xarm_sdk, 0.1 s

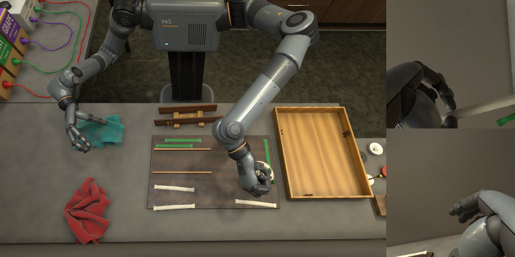R 524 -311 188, 36 81 -47, 92 -23 32, 96, tips 17 -13 122, 29 106 123, 6 107 125, -18 107 121. L 709 269 245, 18 89 -41, -97 23 7, 1, tips 18 -32 108, 25 -55 109, 6 -44 69, -13 -41 61. Base. Camera 843 26 945, -41 1 -91, -1 100 2
right.set_servo_cartesian([524.1, -310.7, 187.8, 146.0, -55.7, 105.2])
right.set_gripper_position(850)
right.move_thumb(16.8, -12.7, 121.9)
right.move_index(29.1, 106.0, 123.5)
right.move_middle(5.6, 107.0, 124.6)
right.move_ring(-18.0, 106.8, 121.1)
left.set_servo_cartesian([708.6, 268.7, 245.4, 169.7, 65.2, -112.7])
left.set_gripper_position(9)
left.move_thumb(17.7, -31.9, 107.8)
left.move_index(24.7, -55.3, 109.5)
left.move_middle(5.6, -43.7, 68.9)
left.move_ring(-13.3, -40.8, 61.1)
base.move(0.0, 0.0, 0.0)

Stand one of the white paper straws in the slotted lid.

right.set_servo_cartesian([524.0, -310.7, 187.9, 146.0, -55.7, 105.2])
left.set_servo_cartesian([704.0, 269.7, 234.6, 172.0, 65.4, -110.6])
left.set_gripper_position(0)
left.move_thumb(18.6, -35.2, 106.2)
left.move_index(24.7, -51.7, 107.5)
left.move_middle(5.6, -43.7, 69.0)
left.move_ring(-13.1, -40.4, 61.4)
